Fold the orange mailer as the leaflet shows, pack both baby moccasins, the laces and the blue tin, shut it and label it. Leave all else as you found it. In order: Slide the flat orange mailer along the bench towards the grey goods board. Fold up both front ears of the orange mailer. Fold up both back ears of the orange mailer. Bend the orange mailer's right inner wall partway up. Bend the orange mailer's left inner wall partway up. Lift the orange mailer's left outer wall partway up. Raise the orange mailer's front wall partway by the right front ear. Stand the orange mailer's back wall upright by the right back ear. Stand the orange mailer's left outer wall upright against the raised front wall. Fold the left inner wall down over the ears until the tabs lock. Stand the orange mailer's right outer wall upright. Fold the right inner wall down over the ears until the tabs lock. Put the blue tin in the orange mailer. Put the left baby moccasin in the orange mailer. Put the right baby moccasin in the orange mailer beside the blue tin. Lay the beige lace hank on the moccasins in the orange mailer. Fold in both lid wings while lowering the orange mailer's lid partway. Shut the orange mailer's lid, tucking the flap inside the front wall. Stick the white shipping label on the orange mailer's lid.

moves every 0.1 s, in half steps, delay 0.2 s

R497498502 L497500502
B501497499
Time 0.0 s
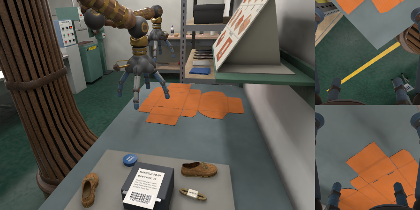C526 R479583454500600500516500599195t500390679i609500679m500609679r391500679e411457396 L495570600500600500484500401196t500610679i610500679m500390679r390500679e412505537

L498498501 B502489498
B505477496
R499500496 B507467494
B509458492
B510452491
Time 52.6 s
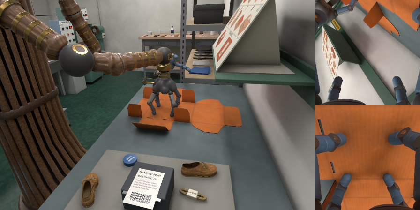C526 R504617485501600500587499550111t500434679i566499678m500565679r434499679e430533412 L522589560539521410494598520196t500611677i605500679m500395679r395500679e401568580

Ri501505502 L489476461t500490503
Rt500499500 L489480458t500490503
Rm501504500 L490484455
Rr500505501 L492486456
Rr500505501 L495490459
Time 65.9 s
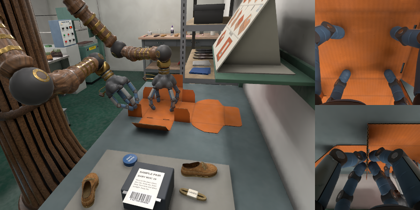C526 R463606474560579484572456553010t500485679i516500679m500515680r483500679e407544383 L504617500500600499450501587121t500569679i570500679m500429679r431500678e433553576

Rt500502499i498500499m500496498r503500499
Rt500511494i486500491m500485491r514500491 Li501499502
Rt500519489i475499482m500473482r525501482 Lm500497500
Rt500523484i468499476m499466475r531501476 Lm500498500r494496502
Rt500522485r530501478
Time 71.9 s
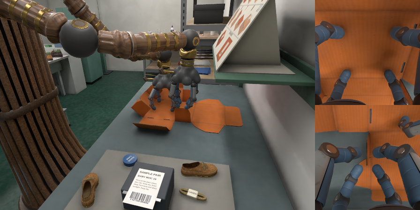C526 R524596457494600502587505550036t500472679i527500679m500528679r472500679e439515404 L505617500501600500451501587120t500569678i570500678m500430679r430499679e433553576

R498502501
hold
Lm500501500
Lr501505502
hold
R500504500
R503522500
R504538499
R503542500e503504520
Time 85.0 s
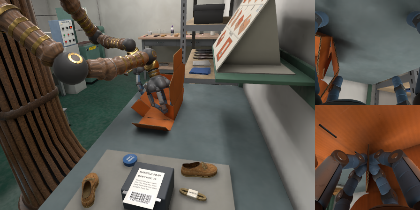C526 R505613472529590467595469498001t500490676i511502674m501510677r490499673e424539410 L485607553545589493430540559183t500601679i601500679m501399679r399500679e380539632

L499498481499490496500t500484502i477500503m500523503r523500503e512504493
L498498484499492496500t500481501i472500500m500528500r528500500e513500498
L499498486498496494500t500487499i482500498m500518498r518500498e514494505
L503498488495500496500t500512497i521499496m501480496r480500496e514484512
L504498492494504499500t500506497i520499496m501481496r484500497e515478517
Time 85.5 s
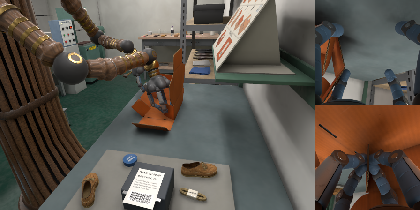C526 R505613472529590467595469498001t500490676i511502674m501510677r490499673e424539410 L485607548550587496427544553128t500578682i569501682m499430682r431500682e383539631

L504496492494508499500t500508498i525499495m502475495r482500498e517472520
L504498492493508498500i507499498m502486496r495500499e517470523
L504498492492506499500t500504500i502500500m502487497r495500499e515470521
L504498492492506499500t500501500i495500501m502495498r500500499e516470518
L505498494493506498500t500499500i495499501m502499500
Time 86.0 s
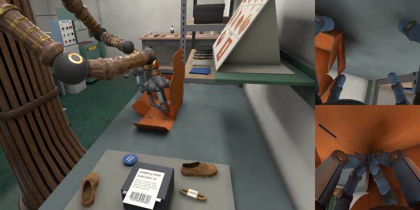C526 R505613472529590467595469498001t500490676i511502674m501510677r490499673e424539410 L487606546551585489431549553159t500586679i591500678m499408677r414500679e387533635

L504498492493508498500t500496500i495499501m501506502r503500500
L504498492493508500500t500498500i496499501m500509503r504500501
L505498494493506500500t500493501i487499501m500518503r513500501
L505498494493506498500t500486501i477499500m501528502r523500500
L505498494493506498500t500483500i474499499m502529500r525500499
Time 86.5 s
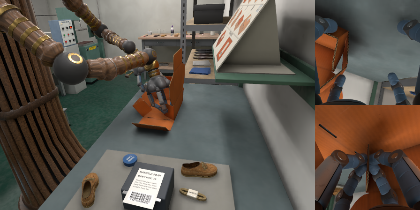C526 R505613472529590467595469498001t500490676i511502674m501510677r490499673e424539410 L488606544551584480434553554155t500584679i585501679m499410678r417500679e389528639

L504498492493506500500t500479497i469499495m502532496r529500495
L504500492493508500500t500484497i479499496m502521496r517500496
L507500492492510499500t500511500i519499500m503483500r480500501
L506502491492512499500t500504502i518498503m504489502r486500503
L506500488490514497500t500508501i524497502m504482501r485500502
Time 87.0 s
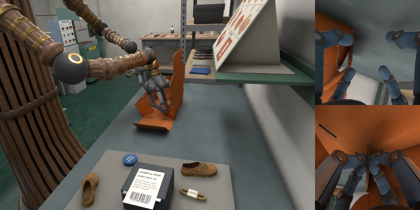C526 R505613472529590467595469498001t500490676i511502674m501510677r490499673e424539410 L490606543551581471439558554094t500558677i550501676m497445677r451500675e389525640

L507498490489514498500t500500501i512497500m504490500
L507498490489514498500t500504500i512497500m504488500r494500500
L507498490489514498500t500501500i504497501m503494501r498500501
L506500491488516497500i500497500m503498500r499500500
L507500492489516495500t500497500i501498500m502500500r503500500
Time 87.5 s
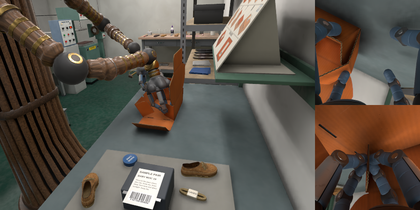C526 R505613472529590467595469498001t500490676i511502674m501510677r490499673e424539410 L492606540548576456447564555126t500569679i579501679m500424679r431500679e394517644

L507498490490514497500i493499500m500508500
L507496490489514498500t500495500i489499500m500512500r505500500
L507500490489514498500i489499500
L508498494489514498500i501498500m502505500
L505498496m502505500
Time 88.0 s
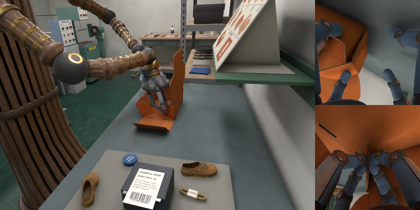C526 R505613472529590467595469498001t500490676i511502674m501510677r490499673e424539410 L494605537543569442456572554116t500565679i574502679m498430679r434500679e405505646

Lt500496499i494498499m502505499r505500499
Lt500491498i484498498m501511498r513500498
R496520495501500502500 Lt500487497i477498497m501518497r519500496
R496520495 Lt500504501i492498500m501500501r495500501
Lm501495502r489500502
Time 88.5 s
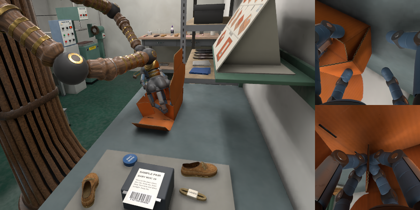C526 R505613472529590468595469498001t500490676i511502674m501510677r490499673e424539410 L495605537541567437460574553100t500557678i568502678m499438678r444500678e414496646

Li501498501m502492502
Li500498501m502493501
L501500494500502500500t500498500i498498500m501501500r502500500
L505500489493512498500t500494499i493499499m500509499r508500499
L509500486489520495500t500490498i487499498m500516498r514500498
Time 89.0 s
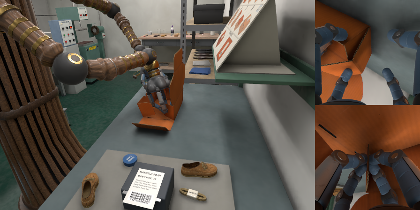C526 R505613472529590468595469498001t500490676i511502674m501510677r490499673e424539410 L495605537540567437459574553109t500563679i564501679m500435679r437500679e415495646

L515500484486522495500t500486497i479499496m502523495r521500495e624420439
L514498485486524495500t500491498i484498497m503517496r514500497e591452445
L511498485488524497500t500504502i501498501m503497501r492500502e555490460
L508500484488524497500t500506503i504498502m503493503r488500504e535512470
L507500482488522497500t500505502i505497503m503490504e532518469
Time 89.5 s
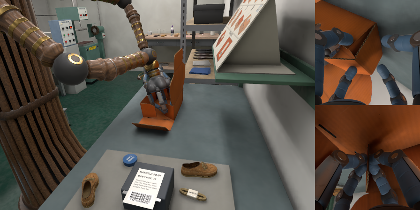C526 R505613472529590468595469498001t500490676i511502674m501510677r490499673e424539410 L498604533530557423473582550078t500549676i551502677m498452676r457500675e438480635

L507500480490520497500i501498501m501498501r499500501e530514470
L507498475498518497500t500496499i494498499m500506499r506500499e532506469
L508496474503516498500t500494499i490498498m500510498r509500498e530494473
L510494473505514496500t500495499m500509498e530494473
L508496474505512496500m500505499
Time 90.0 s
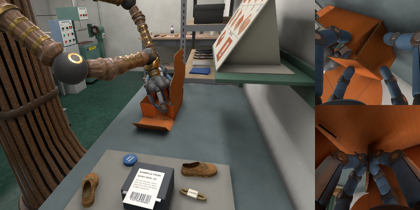C526 R505613472529590468595469498001t500490676i511502674m501510677r490499673e424539410 L499604528515550414485587548087t500553678i556502679m500447679r449500678e446482628

L503498480503508498500
Li496498499
Lt500501501i499498501m500497502r494497503
Li499497501r493496504
L499500488503500500500t500499501i501498501m500497501r496497503
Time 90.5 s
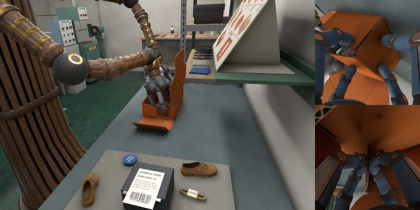C526 R505613472529590468595469498001t500490676i511502674m501510677r490499673e424539410 L501603526510552415490586551079t500550678i551502678m500451678r454503676e451479623

L495498486510496500500t500497500i494498499m500506499r503497500e498490504
L491496484520492500500t500496499i491499498m500509498r507497499e493480510
L491496484524490502500m500508498r507497498
L493496483526488501500t500498499r508497498
L491498487524488499500i496498499
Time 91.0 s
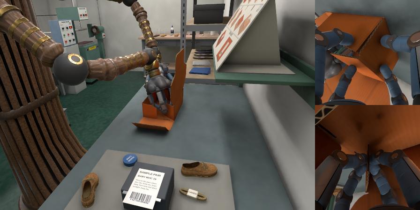C526 R505613472529590468595469498001t500490676i511502674m501510677r490499673e424539410 L500603525514560421488580559076t500547678i549502678m500452679r449503679e450477625

L489500488522488499500
L490502490522488499500
L491502492520490500500
L492500493513494501500
hold
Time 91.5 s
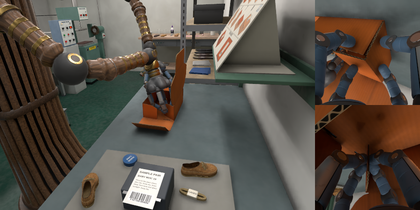C526 R505613472529590468595469498001t500490676i511502674m501510677r490499673e424539410 L498603524522575437480567572071t500546678i546501677m499455677r453501678e450470625

L499502496
hold
hold
R495520496
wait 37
L494506495512492499500
L491510492522484496500
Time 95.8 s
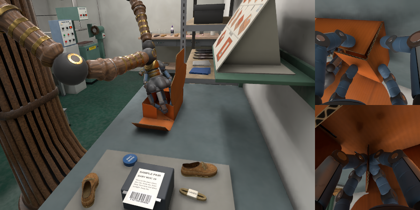C526 R505613472529590468595469498001t500490676i511502674m501510677r490499673e424539410 L498603524523577440479564574071t500546678i546501677m499455677r454501678e451469625

L491514492525484497500
L494520492523486498500
L495524494525488497500
L495524496526488495500
L496520498524488495500
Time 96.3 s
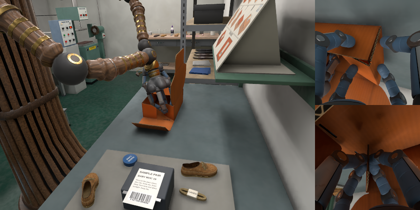C526 R505613472529590468595469498001t500490676i511502674m501510677r490499673e424539410 L496606523530584455472553580071t500546678i546501677m499455677r456500677e451473624

L497518500519490496500
L497516502516492495500
L495514504515492497500
L495514504512492496500
L495514504510492497500
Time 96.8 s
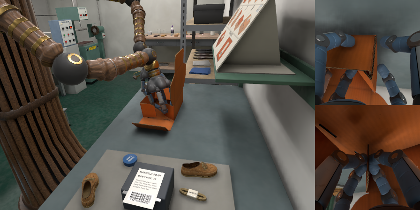C526 R505613472529590468595469498001t500490676i511502674m501510677r490499673e424539410 L495611523536590474467538586072t500546678i546501677m500455677r457500677e455479618

L495514506509494498500
L496514508509494498500e496528498
L496512508509492498500
L494508509
L497504510506494501500
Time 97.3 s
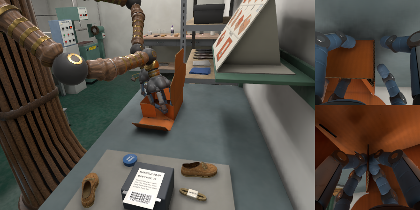C526 R505613472529590468595469498001t500490676i511502674m501510677r490499673e424539410 L494613524539590482464533587077t500546678i545500677m500450678r457500677e456484617

L496504508506494501500
L494504509506494501500
L494504509504494502500
L496504508504494502500
hold
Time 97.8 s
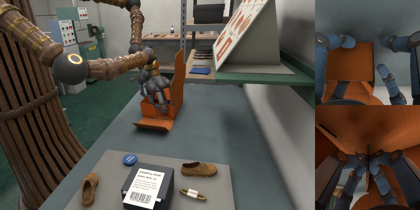C526 R505613472529590468595469498001t500490676i511502674m501510677r490499673e424539410 L493614525541590485462532587082t500546678i545500677m500445679r457500677e455486617

hold
hold
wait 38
R492516499t500514490i481499487m499476484r516501489
R487510499t500506497i492499496m500490495r506500497
Rt500499500i501500500m499500500r499500500
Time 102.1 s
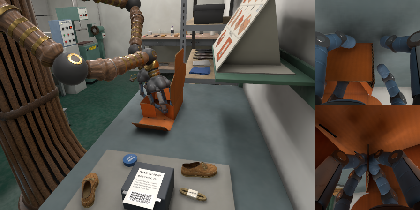C526 R505612472529590468595469498001t500490676i511502674m501510677r490499673e424539410 L493614525541590486460531586083t500546678i545500677m500443680r457500677e455487617

Rt500499500m500501500
Rt500498499i501500499m500501499r499500499
R494500499t500501499i498500499m500498498r501500499
R486472508t500499500i501500500m500500499r498500500
R480442520t500489501i509499502m499510500r489500503
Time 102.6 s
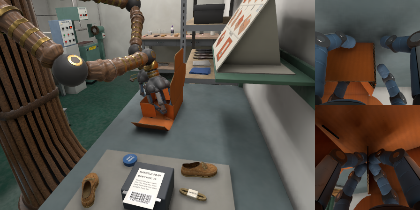C526 R504613472528590468595470498008t500487677i514502675m502514678r488499673e423540410 L493614525541590486460531586079t500546678i545500677m500447679r457500677e455487617

R482430530504508502500t500483501i517499503m498519500r480501505
R486432538510516503500t500477501i522499503m498524501r476501505e522480526 Lm499505499
R496448538512522503500t500480501i523499502m499521501r475501503 Lm499506499
R504466536515528504500t500482500i522499501m500518501r478500501 Lt500499499i498500499m499507498r503499499
R509478536518530504500t500484501i520499501m500516501r480500501 Lt500498499i497500499m500508498r504499499
